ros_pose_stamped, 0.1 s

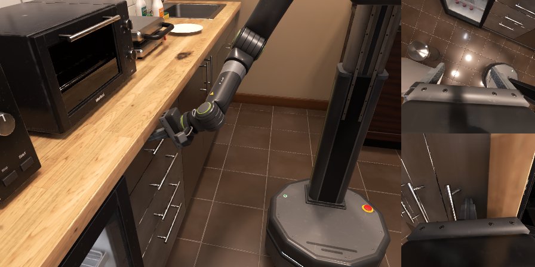R 350 -655 63, 0 -89 -46, 0 -46 89, 0. L 595 -36 307, 11 -37 -92, -96 -29 1, 110. Camera 1041 -317 565, -81 -21 -55, -24 97 -2
right_pose: {position: {x: 0.3497, y: -0.6550, z: 0.0630}, orientation: {x: 0.854, y: 0.002, z: 0.000, w: 0.521}}
right_gripper: {position: 0.0000}
left_pose: {position: {x: 0.5955, y: -0.0359, z: 0.3072}, orientation: {x: 0.788, y: -0.583, z: 0.157, w: 0.120}}
left_gripper: {position: 0.1100}

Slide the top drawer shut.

right_pose: {position: {x: 0.3499, y: -0.6476, z: 0.0655}, orientation: {x: 0.854, y: 0.003, z: 0.001, w: 0.521}}
left_pose: {position: {x: 0.5956, y: -0.0377, z: 0.3073}, orientation: {x: 0.788, y: -0.583, z: 0.158, w: 0.120}}
